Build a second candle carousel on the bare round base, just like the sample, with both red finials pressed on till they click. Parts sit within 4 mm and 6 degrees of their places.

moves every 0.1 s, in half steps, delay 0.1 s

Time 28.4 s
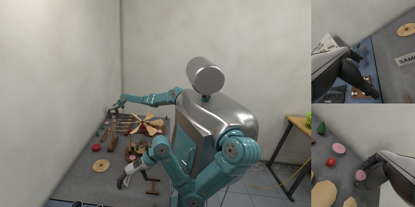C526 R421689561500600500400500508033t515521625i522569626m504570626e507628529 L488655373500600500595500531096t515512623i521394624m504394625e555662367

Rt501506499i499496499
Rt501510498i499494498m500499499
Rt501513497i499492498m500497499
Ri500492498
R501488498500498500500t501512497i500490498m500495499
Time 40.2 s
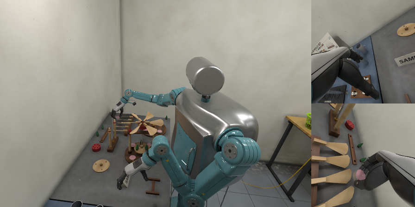C526 R441673537490599511423499436032t515523625i521570625m504569626e534632537 L488655373500600500595500531096t515512623i521394624m504394625e555662367

R611496511499502497500
R610504513
R610512513501502498500
R608520513
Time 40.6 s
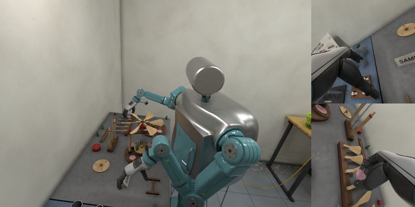C526 R462672539491599511422500437032t515523625i521570625m504569626e551635535 L488655373500600500595500531096t515512623i521394624m504394625e555662367

R608526513498502499500
R606528512498502499500
R600528511
R585524509
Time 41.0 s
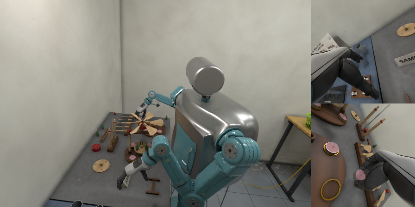C526 R485677542491599511421500438032t515523625i521570625m504569626e571638527 L488655373500600500595500531096t515512623i521394624m504394625e555662367

R563518506
R533510503
hold
hold
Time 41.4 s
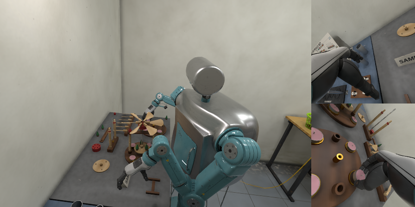C526 R498681543491599511421500438032t515523625i521570625m504569626e581638521 L488655373500600500595500531096t515512623i521394624m504394625e555662367

R498506499
R498514499
R500518500500502500500
R500518500
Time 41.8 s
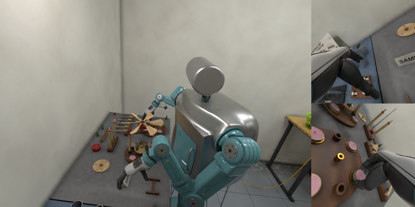C526 R498682543491599511421500438032t515523625i521570625m504569626e581638521 L488655373500600500595500531096t515512623i521394624m504394625e555662367

hold
R500504500
hold
hold
Rt500506499i500497500m500498499
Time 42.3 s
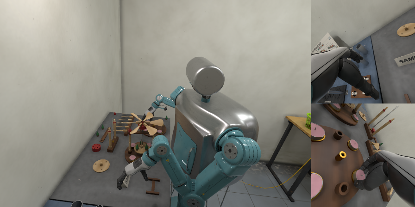C526 R498684543491599511421500439032t515523625i521570625m504569626e581639520 L488655373500600500595500531096t515512623i521394624m504394625e555662367

Rt500501500i500500501m500500501
Rt500499500i500501500m500501500
Rt500498500i500501499m500502500
Rt500498500i500502500m500503500
